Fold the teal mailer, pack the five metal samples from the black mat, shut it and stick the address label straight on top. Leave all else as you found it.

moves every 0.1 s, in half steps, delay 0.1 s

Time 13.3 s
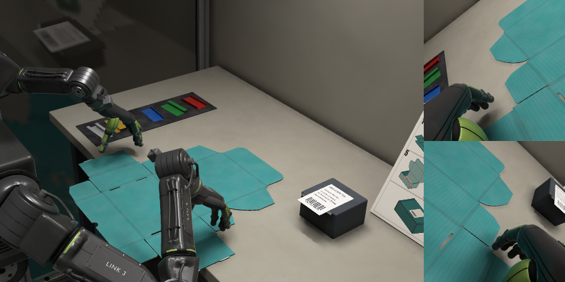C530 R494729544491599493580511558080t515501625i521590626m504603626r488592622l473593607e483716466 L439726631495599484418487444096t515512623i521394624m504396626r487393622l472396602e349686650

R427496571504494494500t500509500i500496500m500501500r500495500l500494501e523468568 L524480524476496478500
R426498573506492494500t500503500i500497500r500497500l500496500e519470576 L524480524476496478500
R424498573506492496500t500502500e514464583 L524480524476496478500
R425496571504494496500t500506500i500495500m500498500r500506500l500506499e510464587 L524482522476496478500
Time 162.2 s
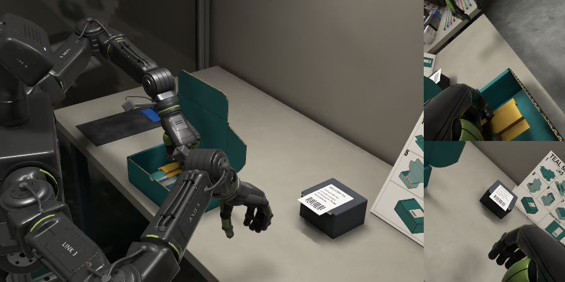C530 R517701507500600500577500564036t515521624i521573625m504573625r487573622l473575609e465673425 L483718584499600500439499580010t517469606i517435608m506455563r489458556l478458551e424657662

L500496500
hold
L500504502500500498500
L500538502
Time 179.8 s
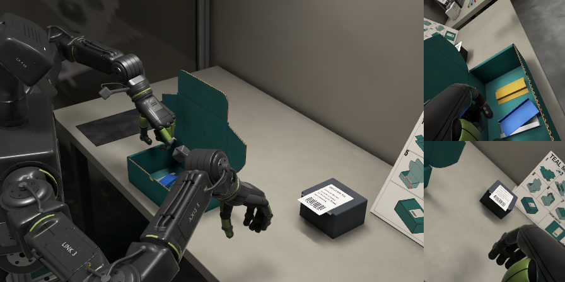C530 R517701507500600500577500564036t515521624i521573625m504573625r487573622l473575609e465673425 L461714612500600500427500568018t517476606i517430608m507456574r490460566l479461559e381672673

L428494581
L428496583502498502500e408568473
L432498585502488502500
L442502584500482502500
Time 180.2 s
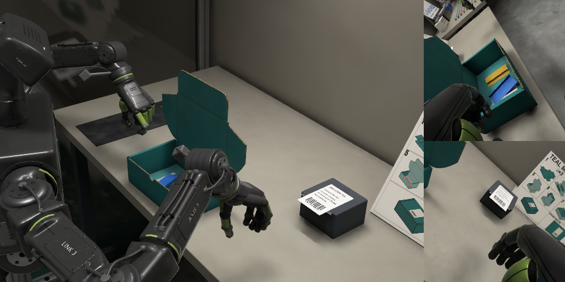C530 R517701507500600500577500564036t515521624i521573625m504573625r487573622l473575609e465673425 L447712627501600500432501573017t517476606i517430608m507456574r490460566l479461559e364683669

L467506588500472504500
L495510592502462504500e477520484
L523512594502452502500e494506496
L541514595502446502500e510490507
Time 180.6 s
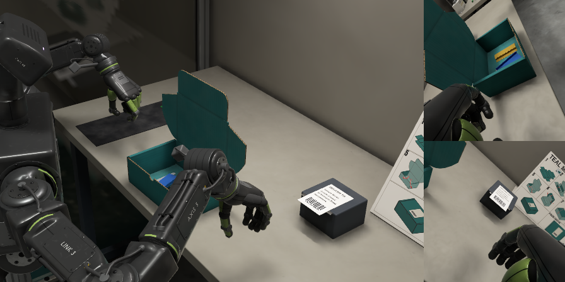C530 R516700507500600500577500564036t515521624i521573625m504573625r487573622l473575609e465672425 L440713646501600499419501558017t517476606i517430608m507456574r490460566l479461559e353692663

L549514596502444502500e519480513
L549514596502444500500e521480514
L549514598502444500500e523480514
L549514598502442500500e529474516
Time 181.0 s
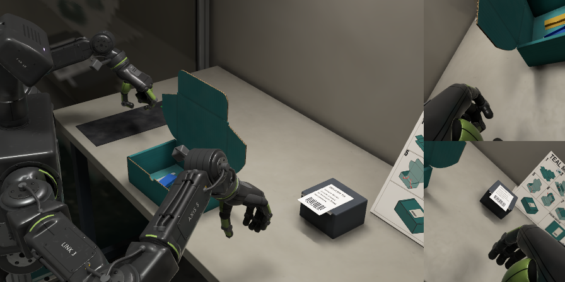C530 R517700507500600500577500564036t515521624i521573625m504573625r487573622l473575609e465673425 L449716667500600499402500521017t517476606i517430608m507456574r490460566l479461559e356689665

L551512596502442500500e539470519
L551514596502444500500
L551512596504444500500
L549514596504442500500
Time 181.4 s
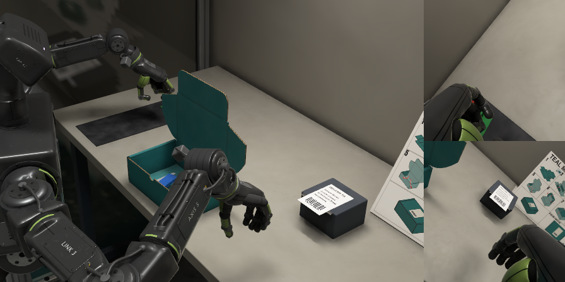C530 R517701507500600500577500564036t515521624i521573625m504573625r487573622l473575609e465673425 L460719688500600498402500479017t517476606i517430608m507456574r490460566l479461559e364683669

L549514594502442498500
L546512588502448498500
L530506554504468500500
L511500519504488500500
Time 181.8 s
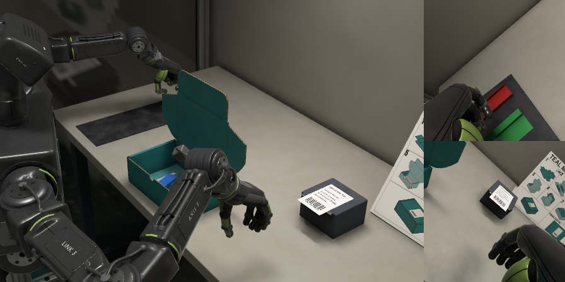C530 R517700507500600500577500564036t515521624i521573625m504573625r487573622l473575609e465673425 L470722708500600498419499442017t517476606i517430608m507456574r490460566l479461559e378675672

L500498502
hold
hold
hold
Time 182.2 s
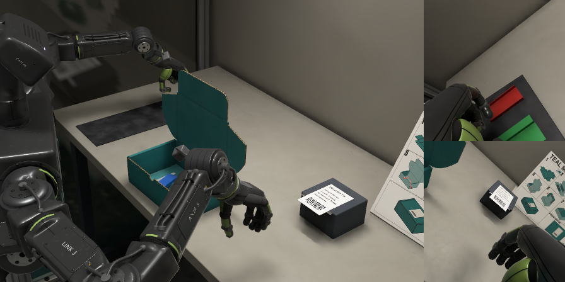C530 R517700507500600500577500564036t515521624i521573625m504573625r487573622l473575609e465673425 L472723711500600500422500438017t517476606i517430608m507456574r490460566l479461559e380674673

hold
hold
L498498498
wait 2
L500498498
L502514500500498500500
L506542504
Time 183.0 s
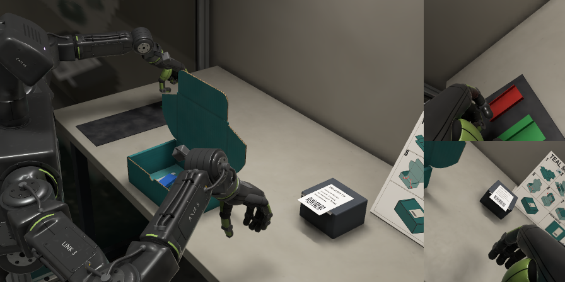C530 R517701507500600500577500564036t515521624i521573625m504573625r487573622l473575609e465673425 L472723711500600500422500437017t517476606i517430608m507456574r490460566l479461559e381674673

L506556504500498500500
L504554504
L502548502
L500540500
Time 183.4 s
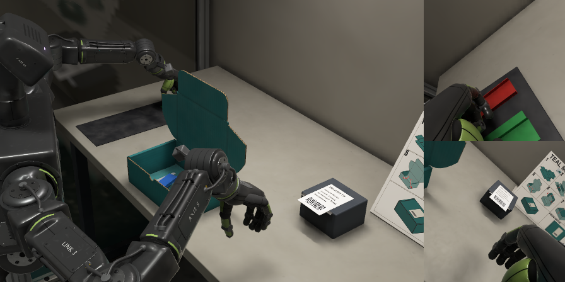C530 R517701507500600500577500564036t515521624i521573625m504573625r487573622l473575609e465673425 L473734712500600500423500436017t517476606i517430608m507456574r490460566l479461559e383675673

L500526498
L500510498
hold
L498500500500498500500
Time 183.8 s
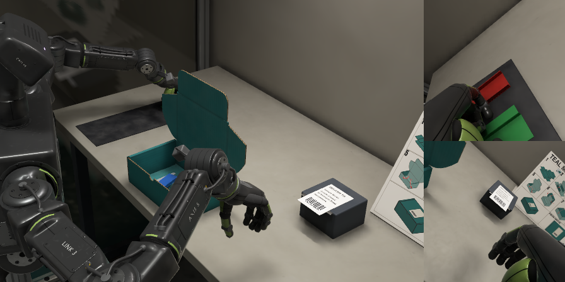C530 R517700507500600500577500564036t515521624i521573625m504573625r487573622l473575609e465673425 L473740712500600500423500436017t517475606i517430608m507456574r490460566l479461559e384675673

hold
hold
L498502498t500501501
L498506498
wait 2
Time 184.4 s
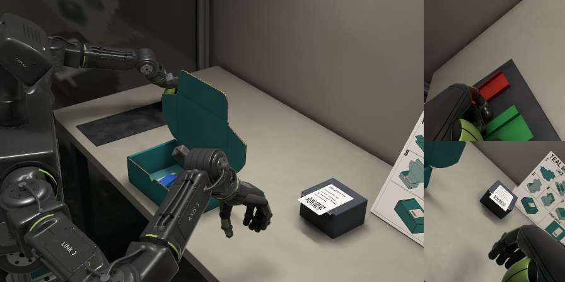C530 R517701507500600500577500564036t515521624i521573625m504573625r487573622l473575609e465673425 L473740712500600500423500436017t517475606i517430608m507456574r490460566l479461559e384675673

hold
L498504500t500501502i500501500
L498502500t501496501i501505500
hold
Li501505500
Li500505500
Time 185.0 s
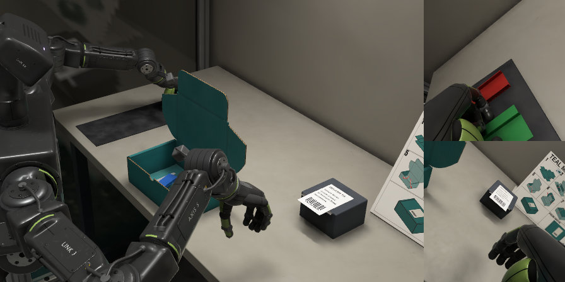C530 R517701507500600500577500564036t515521624i521573625m504573625r487573622l473575609e465673425 L473740712500600500423500436013t517473606i518435608m507456574r490460566l479461559e384675673

Lt500498500i500505500
Lt500497500i500505500
Lt500496501i500499500
hold
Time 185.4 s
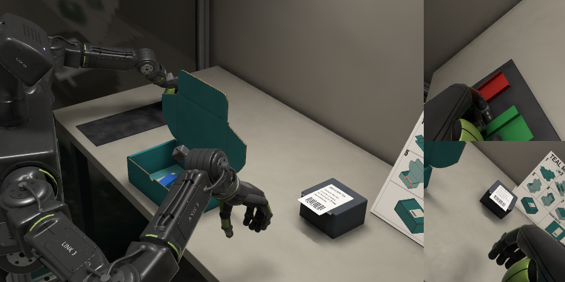C530 R517701507500600500577500564036t515521624i521573625m504573625r487573622l473575609e465673425 L473740712500600500423500436007t517470606i518439608m507456574r490460566l479461559e384675673

Lt501496501
hold
hold
Lt500498501
Lt500502500i500501499
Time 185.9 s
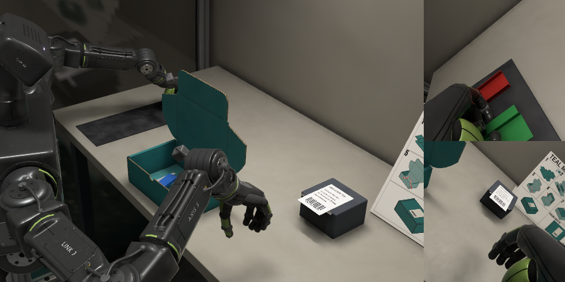C530 R517700507500600500577500564036t515521624i521573625m504573625r487573622l473575609e465673425 L473740712500600500423500436004t518465606i518437608m507456574r490460566l479461559e384675673

Lt500499499i500504498m500500499r500500499l500500499
Lt501496498i501507497m500500497r500500497l500500497
Lt501493497i502509496
L498498498m500500497r500500497l501500497
L498492498t500493498m500500497r500500497
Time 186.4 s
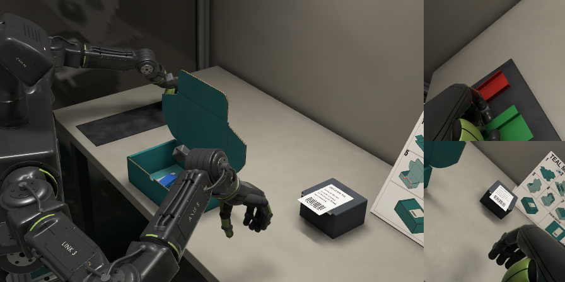C530 R517701507500600500577500564036t515521624i521573625m504573625r487573622l473575609e465673425 L473741712500600500423500436001t518464604i519440607m507456571r490460563l479461557e384675673

L500484498t501494498i501508497m500500497r500500497l501499498
L500480500t501495499m500500497r500500497l500500498
L500474498t501497500i501505498m500500497r500500497l500500498
L500458498t501496500i501505498m500500497l500500498
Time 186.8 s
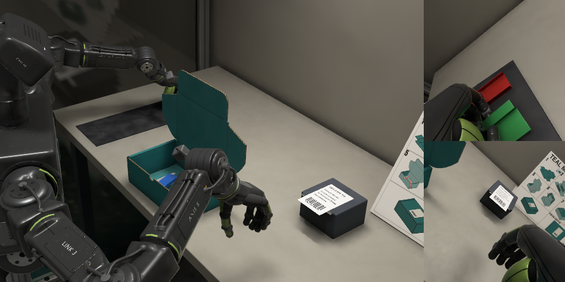C530 R517701507500600500577500564036t515521624i521573625m504573625r487573622l473575609e465673425 L473738712500600500423500436000t518459603i519445606m507456567r490460560l479460554e383675673

L498444498i501506497m500500497r500499498l500499498
L498458498t500495499i500507497
Lt500495498i501507496m500499498l500499499
Li502508496r499499499l500499499
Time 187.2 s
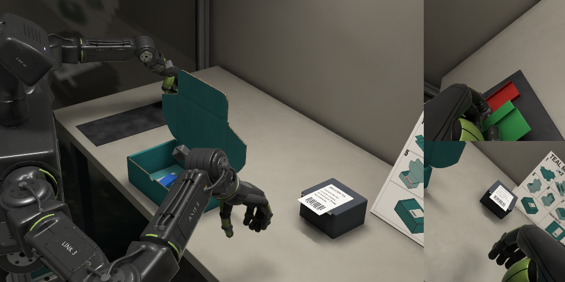C530 R517700507500600500577500564036t515521624i521573625m504573625r487573622l473575609e465673425 L473730712500600500423500436000t518458604i519445607m507456564r490459557l479459552e382675673

hold
L500492494
L508462478500504500500t501494498r500498499
L513434459500508500500
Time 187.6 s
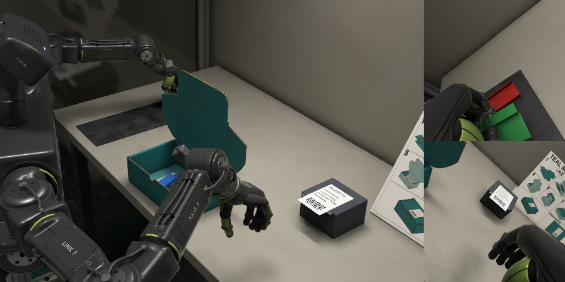C530 R517701507500600500577500564036t515521624i521573625m504573625r487573622l473575609e465673425 L473729712500600500423500436000t518458603i520446607m507455563r490459557l478459551e382675673

L500438440500518500500
L481458430500532500500
L461478425500542500500
L450488420500548500500
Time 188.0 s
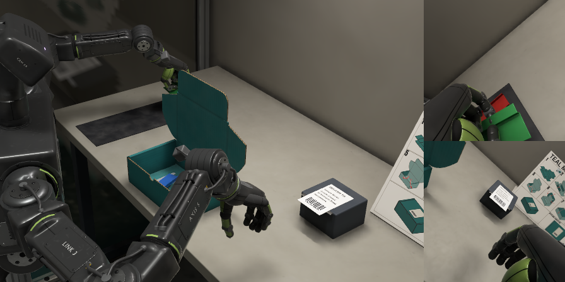C530 R517701507500600500577500564036t515521624i521573625m504573625r487573622l473575609e465673425 L472717698500600500413500451000t518458604i520446607m507455563r490457556l478459551e375676672

L448492418498550500500
L448492416498552502500e449534484
L448492416500552502500e455538483
L448492416498552500500
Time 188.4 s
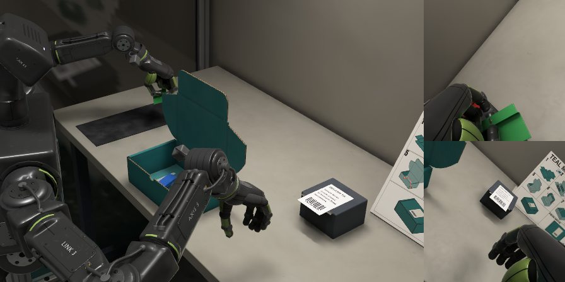C530 R517701507500600500577500564036t515521624i521573625m504573625r487573622l473575609e466673425 L462716683500600501402500482000t518458604i520446607m507455563r490457556l478459551e365681669

L450492416498552500500
L448496416498552502500
L450494416498552502500
L450494416498552502500
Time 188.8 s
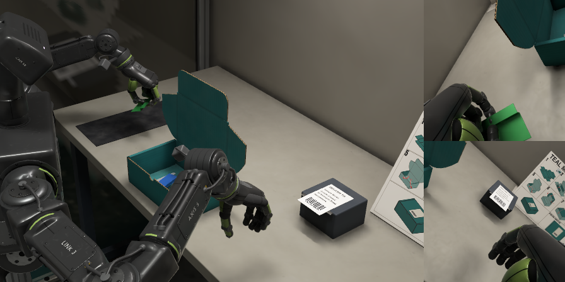C530 R517701507500600500577500564036t515521624i521573625m504573625r487573622l473575609e465672425 L451715665501600501402501521000t518458604i520446607m507455563r490457556l478459551e357688666

L450494416498552502500
L454492416498550502500e490516493
L474494418498544502500
L498496418498536502500
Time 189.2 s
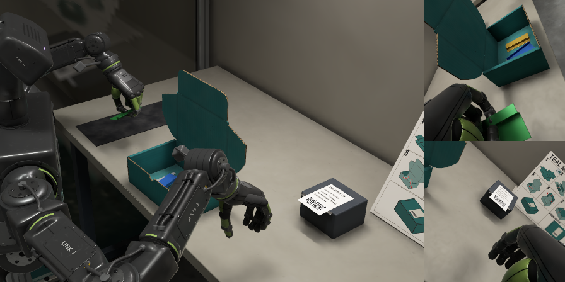C530 R517701507500600500577500564036t515521624i521573625m504573625r487573622l473575609e465672425 L440713647500600500417500556000t518458604i520446607m507455563r490457556l478459551e353691663

L530498418500528502500
L554498418500520500500
L566500419498512500500
L570502419498506500500
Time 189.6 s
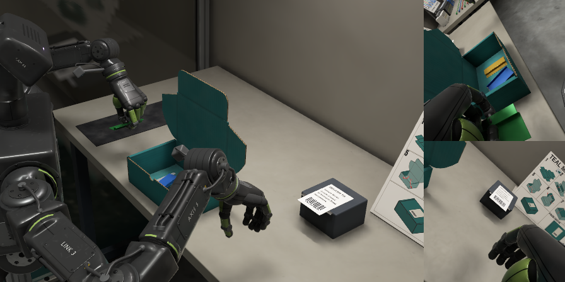C530 R516700507500600500577500564036t515521624i521573625m504573625r487573622l473575609e465673425 L446713629500600501431499573000t518458604i520446607m507455563r490457556l478459551e363684668

L570504419498498500500
L568506419498488498500e600438507
L566508419498478498500
L566508419500472498500
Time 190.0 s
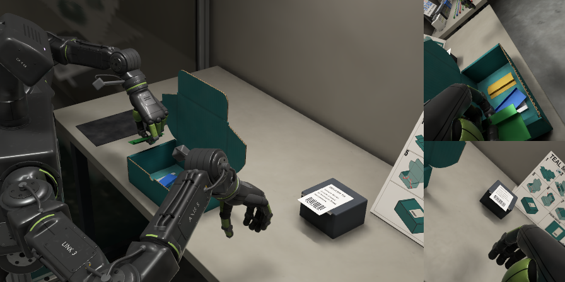C530 R517701507500600500577500564036t515521624i521573625m504573625r487573622l473575609e465673425 L462714609499600500429499571000t518458604i520446607m507455563r490457556l478459551e391666672

L566510417500472498500
L566510417498472498500
L566510417498470498500t502494498i500508495e622452447
L562508422498472496500e613462438
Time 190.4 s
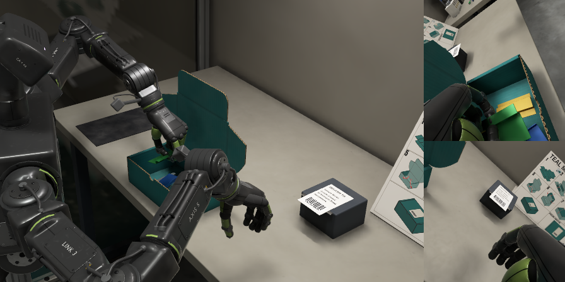C530 R517701507500600500577500564036t515521624i521573625m504573625r487573622l473575609e465673425 L475717593499600501418498557000t518458604i520446607m507455563r490457556l478459551e411657667

L538504451498482496500
L513498483
hold
hold
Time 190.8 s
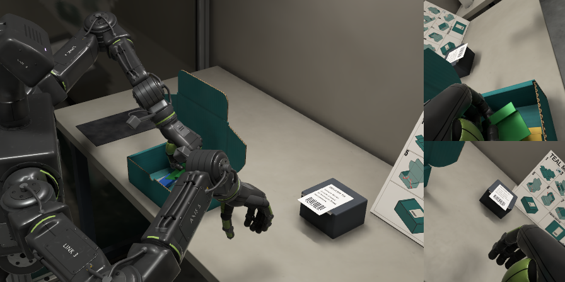C530 R517701506500600500577500564036t515521624i521573625m504573625r487573622l473575609e465673425 L484718582499600500411499545000t518458604i519445607m507455563r490457556l478459551e427652659

hold
hold
L500498504
L498498506
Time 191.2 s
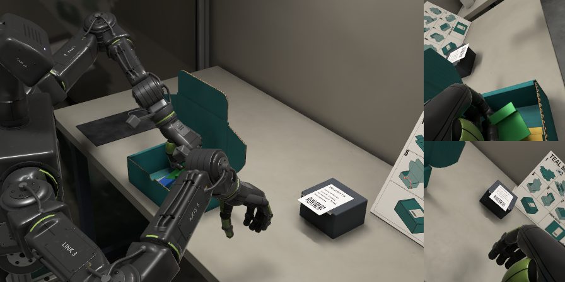C530 R517701507500600500577500564036t515521624i521573625m504573625r487573622l473575609e465673425 L484718582500600500411500545000t518458604i519445607m507455563r490457556l478459551e426652659

hold
hold
hold
L498536500
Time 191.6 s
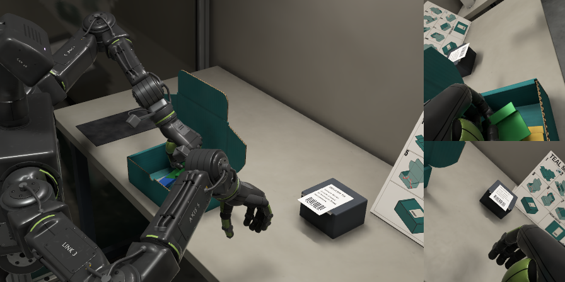C530 R517701507500600500577500564036t515521624i521573625m504573625r487573622l473575609e465673425 L484718583500600500411500545000t518458604i519445607m507455563r490457556l478459551e426653659

L498572500
L498576500
L498560502e516532499
L498544502
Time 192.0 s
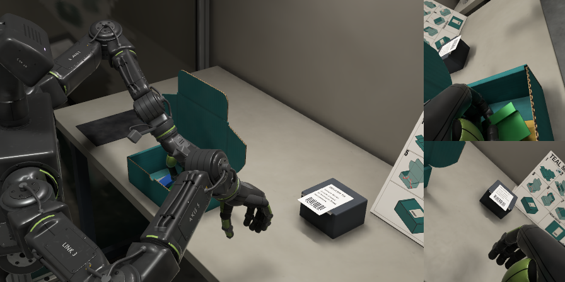C530 R517701507500600500577500564036t515521624i521573625m504573625r487573622l473575609e465673425 L484730583500600500411500545000t518458604i519445607m507455563r490457556l478459551e429660660

L498532500t501495498i501506496
L500516498t500498500i500502499
Lt500501500i500499500
L500500500t500504501i500497500
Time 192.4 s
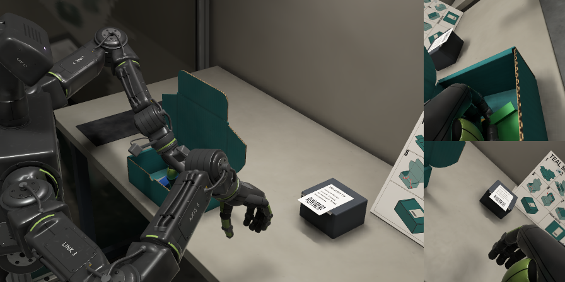C530 R517701507500600500577500564036t515521624i521573625m504573625r487573622l473575609e465672425 L484738583500600500411500545000t517458603i519445608m507455563r490457556l478459551e432664659

L502500500t500502501i500500499
Lt500503501i500498500
L500498498t500508502i499494500m500500501r500500501l500500501
L502498498t500512502i498488500m500501505r500502504l500501503
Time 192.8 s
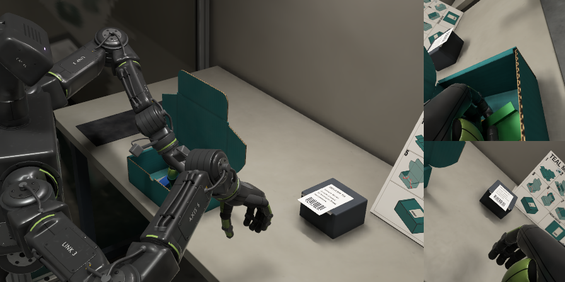C530 R517701507500600500577500564036t515521624i521573625m504573625r487573622l473575609e465672425 L485738583500600500411500545000t517459603i519443608m507455563r490457556l478459551e432664659

Lt500512504i499492500m500502507r500501503
L500498500t500515503i499489499m500501507r500502506l501502505
L500498500i500496500m500500506l500500503
Lt500508501r500501505l500500503
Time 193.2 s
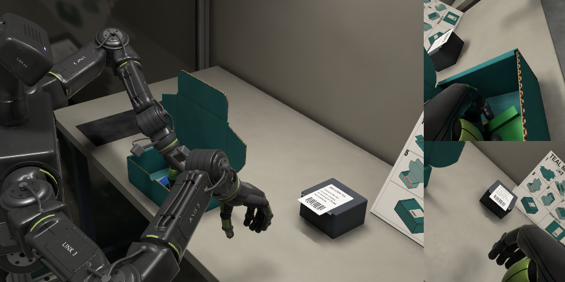C530 R517701507500600500577500564036t515521624i521573625m504573625r487573622l473575609e465672425 L486738582500600500411500545014t517473606i517431607m507457570r490459560l478460555e432664659

Li500502500r500500502l500500502
Lt500502500r500500502
Lt499501500l501500501
L498498502l501500501
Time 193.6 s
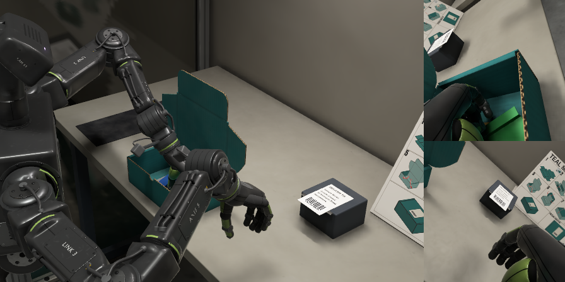C530 R517701507500600500577500564036t515521624i521573625m504573625r487573622l473575609e465672425 L486737582500600500411500545021t517479606i517430607m507457574r490460565l478460558e433664659

L498484500t499500500m500500501
L498462500t500499500l500501501
L494430502t500497500
L490410505500502500500t500503501i499492500e468444504
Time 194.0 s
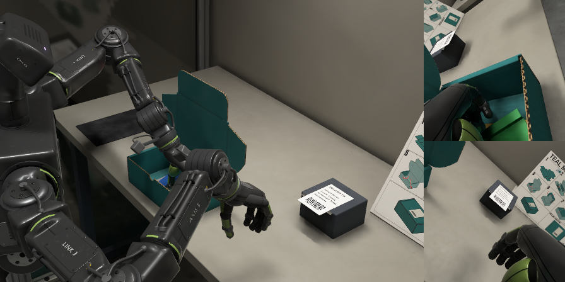C530 R517701507500600500577500564036t515521624i521573625m504573625r487573622l473575609e465673425 L486734582500600500411500545021t516479606i517430607m507457574r490460566l479461559e432661659

L476418520500508500500t499507502i499491501
L463440539500514500500
L449464562500520500500
L438480580500524502500t500501500
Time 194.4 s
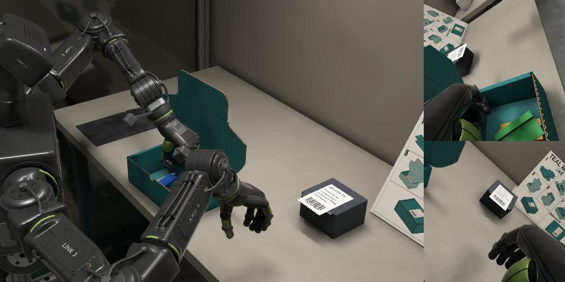C530 R517701506500600500577500564036t515521624i521573625m504573625r487573622l473575609e465673425 L481718587500600500413500550030t516484608i516422608m507457574r490460566l479461559e420653663

L432488585500526502500
L430490585502528500500
L430490583502528500500
L432492581500524502500
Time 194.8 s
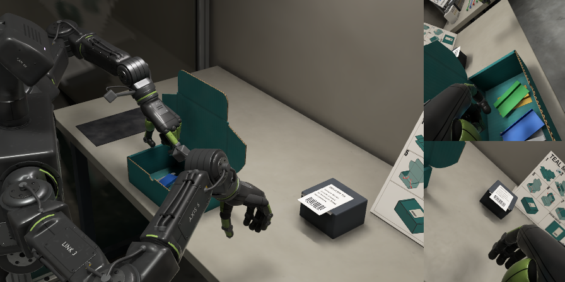C530 R517701507500600500577500564036t515521624i521573625m504573625r487573622l473575609e465673425 L465714607501600500426501568031t516485608i516421608m507457574r490460566l479461559e387668673

L432494583500516502500
L430496583
L430498583502496502500e406570475
L432498583502488504500e416570470
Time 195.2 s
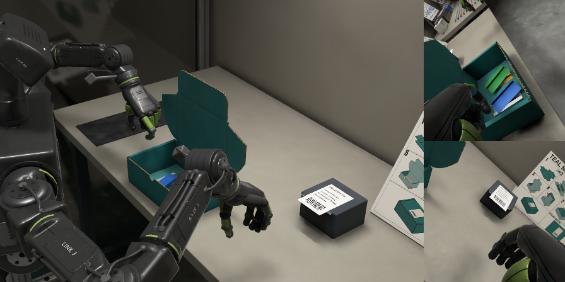C530 R517701507500600500577500564036t515521624i521573625m504573625r487573622l473575609e465673425 L452713622501600499433502575031t516485608i516421608m507457574r490460566l479461559e370679671

L444500584502482504500e436560467
L462502585502476504500
L496506588502468502500
L525510590502460502500
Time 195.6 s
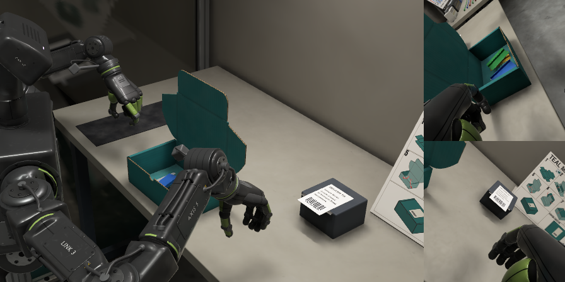C530 R516700507500600500577500564036t515521624i521573625m504573625r487573622l473575609e465672425 L440713640501600499425501566031t516485608i516421608m507457574r490460566l479461559e355692664

L548510590502454502500
L556510590502452502500
L557510592502452500500e533476518
L558510590502452500500e537476519
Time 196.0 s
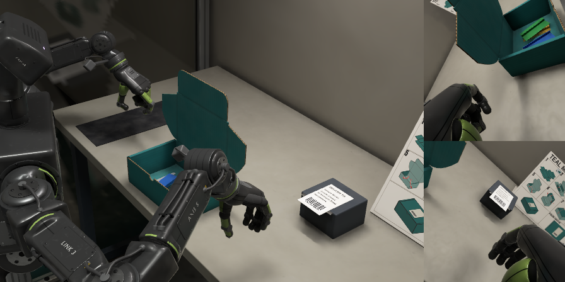C530 R517700507500600500577500564036t515521624i521573625m504573625r487573622l473575609e465672425 L448715660500600499408500538031t516485608i516421608m507457574r490460566l479461559e356689665

L558510590502452500500e541472519
L560510591502452500500
L560510591502450500500
L560508591502450498500
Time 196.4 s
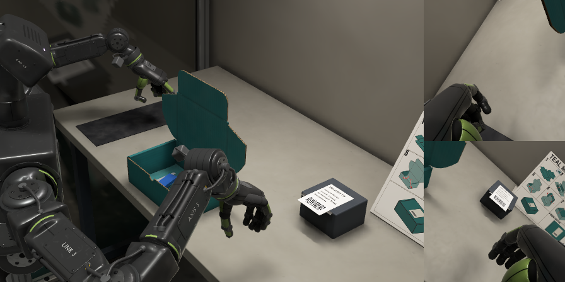C530 R517701507500600500577500564036t515521624i521573625m504573625r487573622l473575609e466673425 L460718680500600499400500504031t516485608i516421608m507457574r490460566l479461559e365683669

L558510590504452498500
L558510588504452500500
L560508589502452500500e574456505
L560508589502450498500
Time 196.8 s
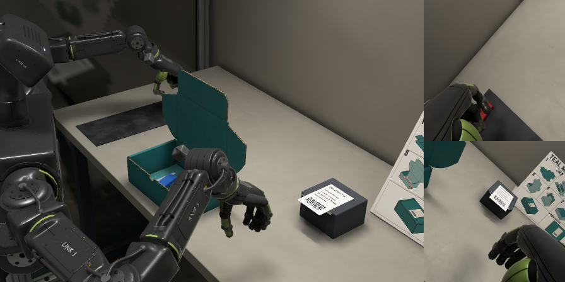C530 R517700507500600500577500564036t515521624i521573625m504573625r487573622l473575609e466673425 L473720700500600499405499468031t516485608i516421608m507457574r490460566l479461559e378675672

L560506591504450498500
L554510582502456500500
L534502551502472498500
L513498515
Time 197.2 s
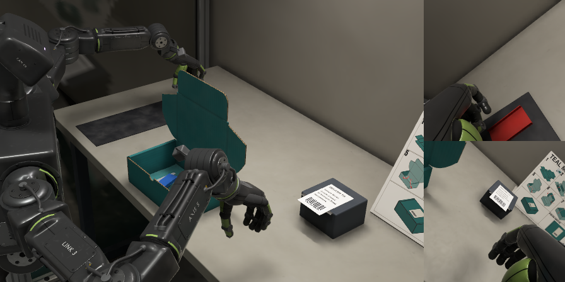C530 R517701507500600500577500564036t515521624i521573625m504573625r487573622l473575609e465673425 L486723720500600498424499435031t516485608i516421608m507457574r490460566l479461559e400668672

hold
hold
hold
hold
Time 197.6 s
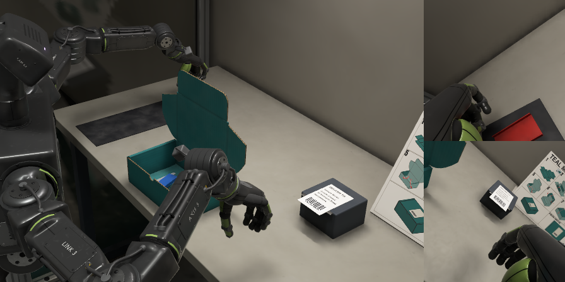C530 R517700507500600500577500564036t515521624i521573625m504573625r487573622l473575609e465673425 L486723721501600500425500434031t516485608i516421608m507457574r490460566l479461559e400668672

hold
hold
hold
L500528498500504500500
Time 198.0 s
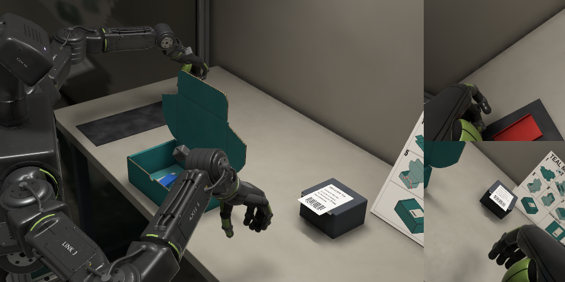C530 R517701507500600500577500564036t515521624i521573625m504573625r487573622l473575609e465673425 L487723721500600500425500434031t516485608i516421608m507457574r490460566l479461559e400668672

L502556498500508500500
L500562500500508500500
L500552500502506500500
L500542498
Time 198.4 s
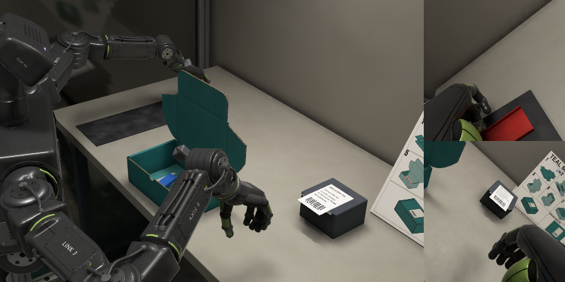C530 R517701507500600500577500564036t515521624i521573625m504573625r487573622l473575609e465673425 L487735721500600500422500437031t516485608i516421608m507457574r490460566l479461559e402671672

L500534498e512506499
L498518498
L498504498500500500500
hold
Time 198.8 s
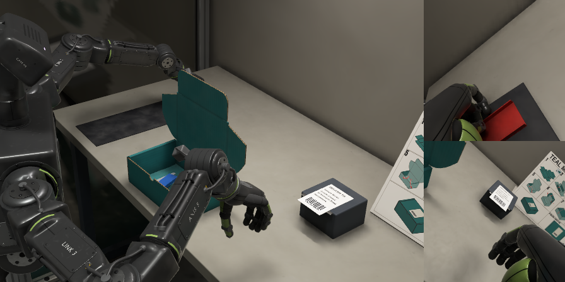C530 R517701507500600500577500564036t515521624i521573625m504573625r487573622l473575609e465673425 L487740721500600500422500438031t515485607i516421608m507457574r490460566l479461559e404673672

hold
Lt501496499i500505499
hold
Lt501496499
Lt501495500i501505500
